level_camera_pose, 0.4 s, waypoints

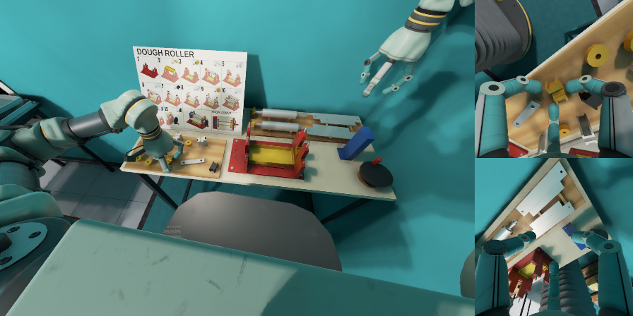R 419 281 458, 0 100 1, 23 1 -97, 65, tips 0 -41 147, 35 21 147, -35 21 147. L -250 495 321, 0 100 0, -97 0 24, 41, tips 0 28 133, 24 -14 133, -25 -14 133. Base. Camera 511, 0 83 56, 100 0 0
R605570365500600501523501403065t500500500i500500500m500500500 L437624330500600500403500524041t500500500i500500500m500500500 B500500500

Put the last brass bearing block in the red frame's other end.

L437624330500600500403500524028t500494500i494504500m506504500
